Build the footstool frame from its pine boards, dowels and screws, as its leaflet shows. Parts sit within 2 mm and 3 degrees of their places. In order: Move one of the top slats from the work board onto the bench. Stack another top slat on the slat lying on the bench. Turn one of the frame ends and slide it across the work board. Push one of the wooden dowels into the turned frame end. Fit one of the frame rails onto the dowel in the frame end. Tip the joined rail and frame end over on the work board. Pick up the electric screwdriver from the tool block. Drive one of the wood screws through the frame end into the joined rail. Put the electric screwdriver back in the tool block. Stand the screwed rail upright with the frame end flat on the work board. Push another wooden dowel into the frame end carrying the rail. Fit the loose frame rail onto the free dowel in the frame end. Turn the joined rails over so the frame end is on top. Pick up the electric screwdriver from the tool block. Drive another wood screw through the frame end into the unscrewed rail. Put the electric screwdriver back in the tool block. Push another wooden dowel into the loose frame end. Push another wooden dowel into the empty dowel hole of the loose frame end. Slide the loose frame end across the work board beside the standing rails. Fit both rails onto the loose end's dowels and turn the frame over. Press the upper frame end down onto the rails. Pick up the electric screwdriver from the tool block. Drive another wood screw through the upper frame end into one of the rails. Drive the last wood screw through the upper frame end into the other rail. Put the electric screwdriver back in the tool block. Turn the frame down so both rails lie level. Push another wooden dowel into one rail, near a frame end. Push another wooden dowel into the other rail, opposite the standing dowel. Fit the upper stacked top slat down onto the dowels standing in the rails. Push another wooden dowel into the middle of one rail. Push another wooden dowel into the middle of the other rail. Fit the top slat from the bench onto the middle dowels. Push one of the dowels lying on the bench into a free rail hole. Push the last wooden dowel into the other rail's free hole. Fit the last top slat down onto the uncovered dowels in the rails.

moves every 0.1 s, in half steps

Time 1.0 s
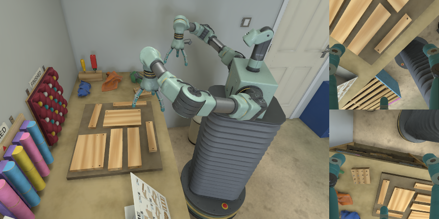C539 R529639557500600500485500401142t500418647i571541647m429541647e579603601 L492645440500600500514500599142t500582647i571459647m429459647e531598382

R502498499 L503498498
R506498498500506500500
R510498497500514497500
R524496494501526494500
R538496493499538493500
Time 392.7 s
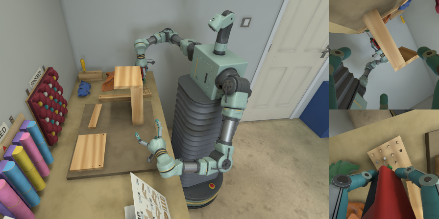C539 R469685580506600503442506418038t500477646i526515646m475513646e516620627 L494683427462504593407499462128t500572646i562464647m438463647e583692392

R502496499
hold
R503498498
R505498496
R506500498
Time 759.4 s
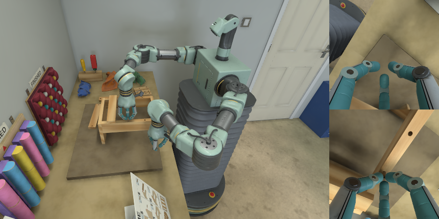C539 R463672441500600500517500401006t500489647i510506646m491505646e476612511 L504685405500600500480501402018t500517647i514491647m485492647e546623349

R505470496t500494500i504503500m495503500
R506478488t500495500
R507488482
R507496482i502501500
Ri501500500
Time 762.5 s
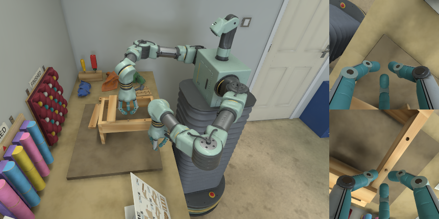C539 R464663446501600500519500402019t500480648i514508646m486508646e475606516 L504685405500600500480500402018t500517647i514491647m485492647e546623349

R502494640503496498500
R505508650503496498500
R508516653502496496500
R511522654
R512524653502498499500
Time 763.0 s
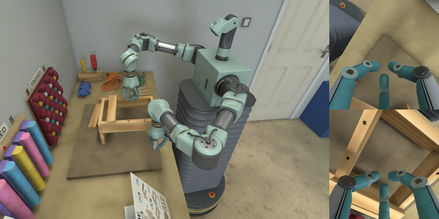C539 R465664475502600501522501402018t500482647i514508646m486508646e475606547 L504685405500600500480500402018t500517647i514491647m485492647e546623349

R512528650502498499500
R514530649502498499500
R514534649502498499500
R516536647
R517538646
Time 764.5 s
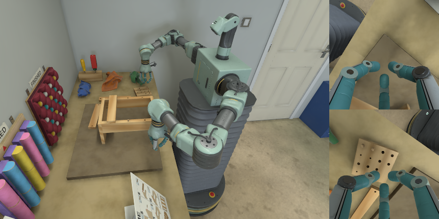C539 R476694574501600500519500402018t500482647i514508646m486508646e529620618 L504685405500600500480500402018t500517647i514491647m485492647e546622349

R516556573500504503500
R511550540
R505540516
R504524502
hold
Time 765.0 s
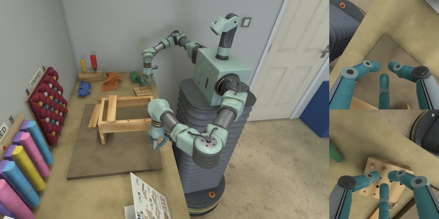C539 R478705584501600500517500402018t500482647i514508646m486508646e534621620 L504685405500600500480500402018t500517647i514491647m485492647e546622349

hold
hold
hold
hold
R502496496
R501496494
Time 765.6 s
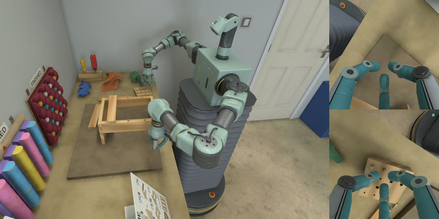C539 R478705584500600500517500402018t500482647i514508646m486508646e534621620 L504685405500600500480500402018t500517647i514491647m485492647e546622349

hold
R502496496
hold
hold
R503512500
R503526500
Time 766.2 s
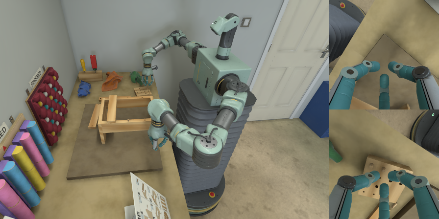C539 R478705583500600500517500402018t500482647i514508646m486508646e533621619 L504685405500600500480500402018t500517647i514491647m485492647e546622349

R503538500
R503538500
R504534499
R503526498
R503514498
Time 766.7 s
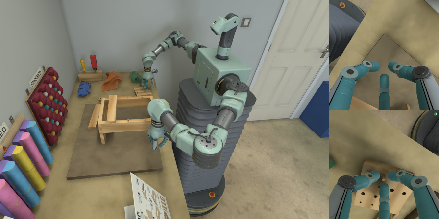C539 R478713583501600500517500402018t500482647i514508646m486508646e531622618 L504685405500600500480500402018t500517647i514491647m485492647e546622349

hold
hold
hold
Rt500505500i497498500m503498500
Ri496498500m504498500
Rt500505500m504498500
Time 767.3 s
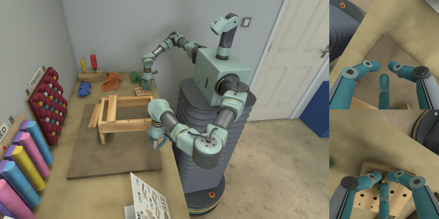C539 R478714583500600500517500402011t500487647i512507646m488507647e530623618 L504685405500600500480500402018t500517647i514491647m485492647e546622349

Rt500505500i496498500m504497500
Rt500505500i496498500m504497500
Rt500505500i496498500m504497500
Rt500501499i499499499m501499499
Rt500504497i495497497m505497496
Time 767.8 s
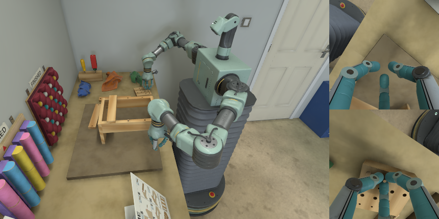C539 R478714583500600500517500402005t500490647i510506647m491505647e530623618 L504685405500600500480500402018t500517647i514491647m485492647e546622349

Rt500508495i491495494m509495494
Rm510495494
Ri491495495
hold
hold
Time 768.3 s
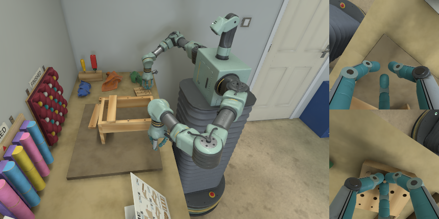C539 R478714583500600500517500402003t500491646i509505646m492505646e530623618 L504685405500600500480500402018t500517647i514491647m485492647e546622349

R502494499t500510495i488492492m513492492
R502492499t500511494i487492491m514492491
R502486499i486492491
R503480500
R503474500
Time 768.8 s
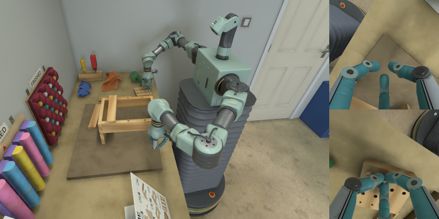C539 R478712583500600500517500402002t500491646i508505646m492505646e531622618 L504685405500600500480500402018t500517647i514491647m485492647e546622349

R502472499
R502472499
R502476499
R503482498
hold
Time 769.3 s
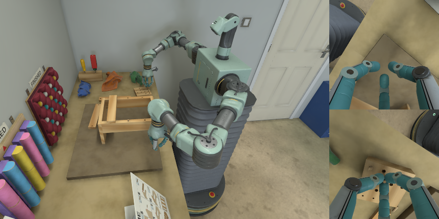C539 R478708583500600500517500402002t500491646i508505646m492505646e533621619 L504685405500600500480500402018t500517647i514491647m485492647e546622349

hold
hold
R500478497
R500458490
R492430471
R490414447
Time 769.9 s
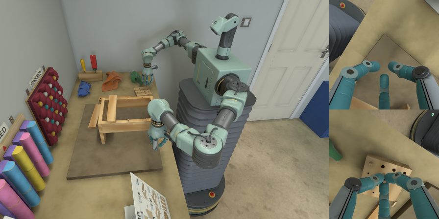C539 R478702582500600500517500402002t500491646i508505646m492505646e533621619 L504685405500600500480500402018t500517647i514491647m485492647e546622349

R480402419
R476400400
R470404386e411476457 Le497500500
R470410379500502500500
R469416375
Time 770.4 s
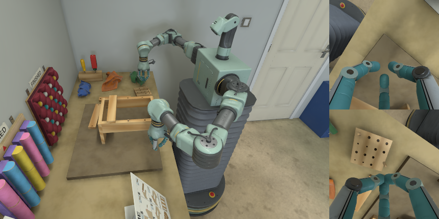C539 R472682561500600500517500401000t500493645i506504644m494503645e519617613 L504685405500600500480500402018t500517647i514491647m485492647e546622349

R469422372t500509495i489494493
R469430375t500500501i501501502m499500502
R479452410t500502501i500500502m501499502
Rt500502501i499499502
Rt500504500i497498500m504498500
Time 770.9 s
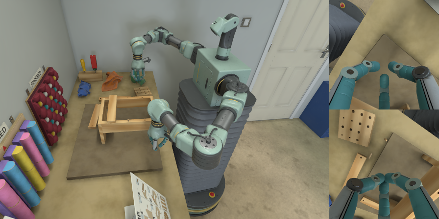C539 R466669538500600500516500401000t500492647i507505647m493504647e501611599 L504685405500600500480500402018t500517647i514491647m485492647e546622349

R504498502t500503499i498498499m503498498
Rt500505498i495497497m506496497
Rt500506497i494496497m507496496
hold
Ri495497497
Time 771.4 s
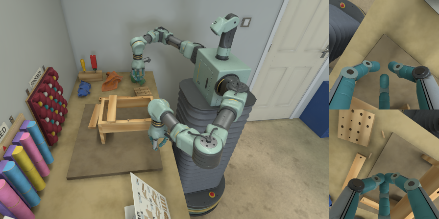C539 R466669538500600500516500401000t500493647i507504647m494504647e501611599 L504685405500600500480500402018t500517647i514491647m485492647e546622349

Rm506496497
hold
R509496508t500503498i497498498m504497497
R518494524t500492500i506503500m494503500
R532492548t500479500i517510500m483510500
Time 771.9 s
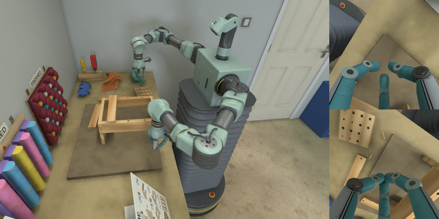C539 R467669540500600500517500401003t500490647i509505646m492505647e502611600 L504685405500600500480500402018t500517647i514491647m485492647e546622349

R549490576t500477500i521512500m478512500
R566488601t500481499
R576486618
R580484623
R574486615
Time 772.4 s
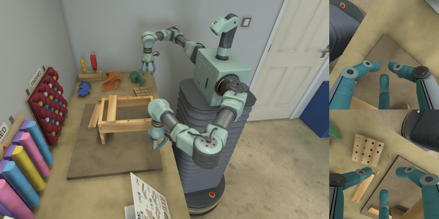C539 R482666563500600499516499401049t500467646i528516647m472516647e524615616 L504685405500600500480500402018t500517647i514491647m485492647e546622349

R564488595
R547490570
R532492544
R516494521
hold
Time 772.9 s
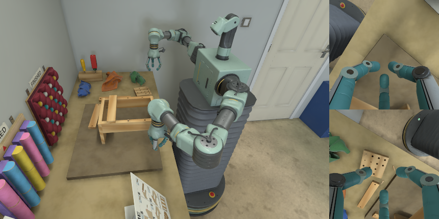C539 R490665576500600499517499401050t500467646i528516647m471516647e542619622 L504685405500600500480500402018t500517647i514491647m485492647e546622349

R503498500
hold
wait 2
R493512508t500503501i497498500m504498500
R483532518t500511501i490494500m511494500
R469560532t500512500i489494500m512494500
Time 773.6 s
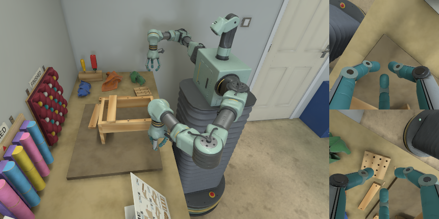C539 R488669578500600500517500401038t500473647i524514647m477513647e542619622 L504685405500600500480500402018t500517647i514491647m485492647e546622349

R459584542t500513500i489494500m511494500
R451606551t500505498i495497498m506497498
R451620551t500503500i497498500m503498500
R458620543t500503499i496497498m505497498
R467612533t500508497i491495496m510494495
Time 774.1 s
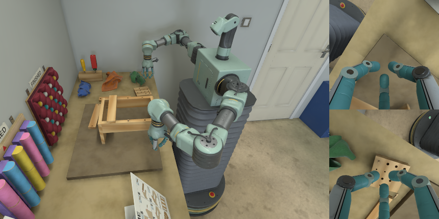C539 R477693588501600500517499401017t500483646i515508646m486508646e539620621 L504685405500600500480500402018t500517647i514491647m485492647e546622349

R482588519t500501499i498499499m502499499
R493564508t500499501i502501501m497502501
R501532502i504502503
hold
R503498498501500502500
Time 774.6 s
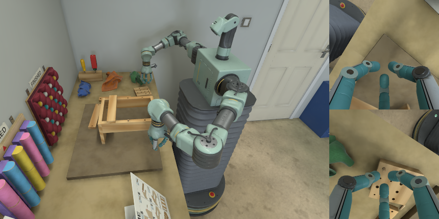C539 R476705590500600500517500401017t500483647i515508646m486508646e535621620 L504685405500600500480500402018t500517647i514491647m485492647e546622349

hold
hold
R500512497
R500526497500498500500
R500540497
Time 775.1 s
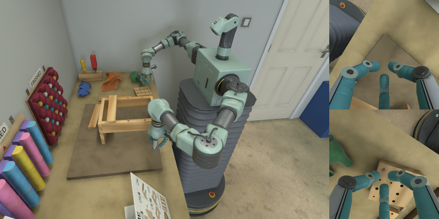C539 R475707590500600500517500401018t500483647i515508647m485509646e534621620 L504685405500600500480500402018t500517647i514491647m485492647e546622349

R502540499
R503536498
R503526498
R503514498
R503504500
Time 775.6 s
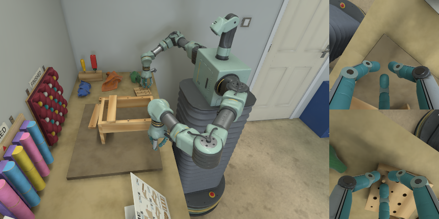C539 R475715590500600500517500402018t500483647i515508647m485509646e531622619 L504685405500600500480500402018t500517647i514491647m485492647e546622349

hold
hold
Rt500504500i496498500m503498501
Rt500505500i495497500
Rt500505500m504498500
Rt500505500i495497500m505497500
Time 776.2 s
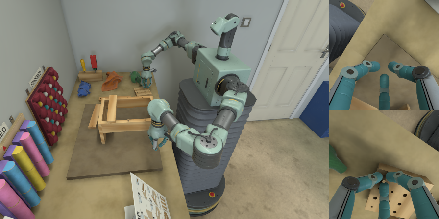C539 R475715590500600500517500402009t500488647i510506647m488507647e531622619 L504685405500600500480500402018t500517647i514491647m485492647e546622349

Rt500505500i495497500m505497500
Rt500505500i495497500m505497500
Rt500502499i497498498m503498498
Rt500505497i493496495m507496495
Rt500508495i489494493m511494493
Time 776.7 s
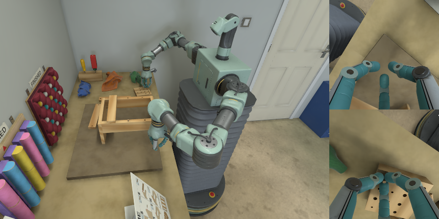C539 R475715590500600500517500402004t500490647i508505647m490505647e531622619 L504685405500600500480500402018t500517647i514491647m485492647e546622349

Ri490495494m510494494
Rt500507496
hold
hold
R502494499t500510494i487492491m514492491
R502490499t500511494i486492491m515492491
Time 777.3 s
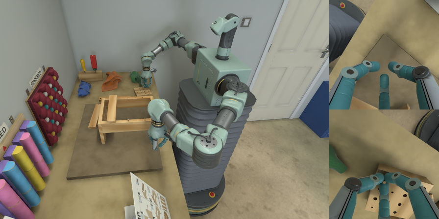C539 R475715590500600500517500402003t500491646i508504646m491505647e531622619 L504685405500600500480500402018t500517647i514491647m485492647e546622349

R502484499
R502480499
R502476499
R503472498
R503472498
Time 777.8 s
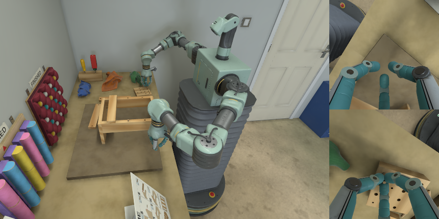C539 R475711590500600500517500402002t500491646i508504646m491505646e532622619 L504685405500600500480500402018t500517647i514491647m485492647e546622349

R503474498
hold
R502490499
hold
hold
R502476496
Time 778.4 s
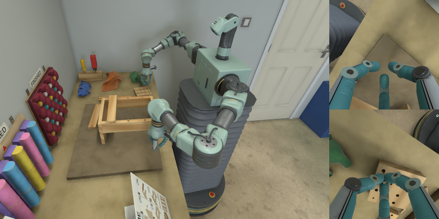C539 R475708590500600500517500402002t500491646i508504646m491505646e533621620 L504685405500600500480500402018t500517647i514491647m485492647e546622349

R500454487i486493491m515491490
R496426465
R491412439
R483402412
R479400392
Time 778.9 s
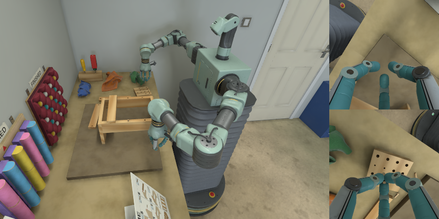C539 R474694581500600500517500402002t500491646i508504646m491505646e532620619 L504685405500600500480500402018t500517647i514491647m485492647e546622349

R476406377500500500500
R473412371
R473420367e397468438
R474424366e394460428
R473430361
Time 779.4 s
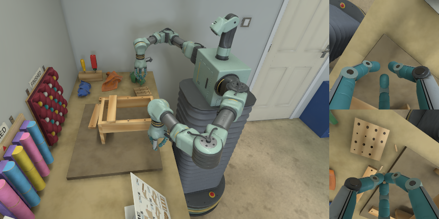C539 R467675553500600500517500402002t500491646i508504646m491505646e512614608 L504685405500600500480500402018t500517647i514491647m485492647e546622349

R474434358
R472440357
R471446355m514491491
R471454355
R470462354
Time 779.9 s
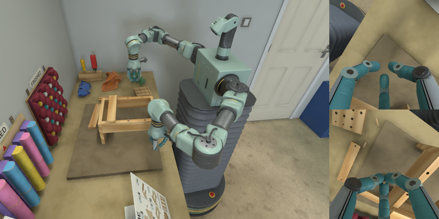C539 R460662522500600500517500402002t500491646i508504646m491505646e490607586 L504685405500600500480500402018t500517647i514491647m485492647e546622349

R475478363
R477496376
R483518407
R488534436
R494544469
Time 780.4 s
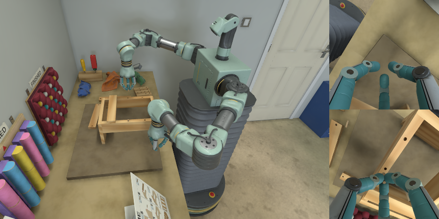C539 R455663496500600501517501402002t500491646i507504646m491505646e479607563 L504685405500600500480500402018t500517647i514491647m485492647e546622349

R499544488
R500530500
hold
hold
hold
hold
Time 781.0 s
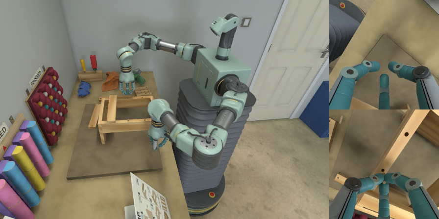C539 R455669495500600500517500402002t500491646i507504646m491505646e478611562 L504685405500600500480500402018t500517647i514491647m485492647e546622349

hold
R504498505
R502498506
hold
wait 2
R503502500
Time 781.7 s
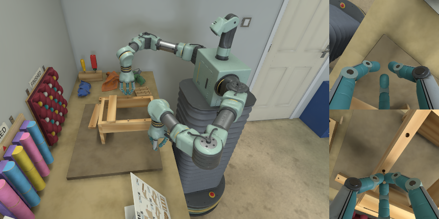C539 R455669495500600500517500402002t500491646i507504646m491505646e478611562 L504685405500600500480500402018t500517647i514491647m485492647e546622349

R500506500
R500510500
R501510502
R503512500
R504514502
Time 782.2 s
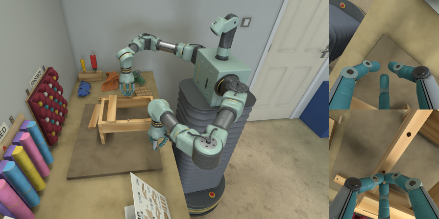C539 R454671495500600500517500402002t500491646i507504646m491505646e478612562 L504685405500600500480500402018t500517647i514491647m485492647e546622349

R503516500
R501514502
R501510502
hold
hold
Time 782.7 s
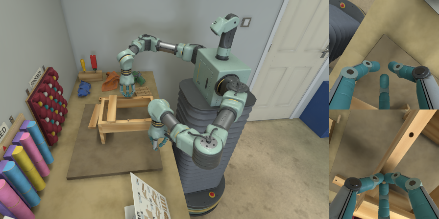C539 R454674495500600500517500402002t500491646i507504646m491504646e477614562 L504685405500600500480500402018t500517647i514491647m485492647e546622349

hold
Ri487494492m514493491
R503500500t500505498i494497497m507496497
R503496500t500499500i499500500m500500501
R503486500t500498500i501501500m498501500
R503474500t500497500i502501500m498501500
R503468498t500497499i503502499m497502499
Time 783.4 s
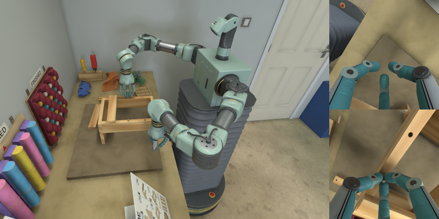C539 R454672495500600500517500402006t500488646i509505646m489506647e478613562 L504685405500600500480500402018t500517647i514491647m485492647e546622349

R505468494t500495500i505503500m496502500
R506480485m497502500
R505488481
R504496482i502502500m499501500
R503498488t500499500i501501500
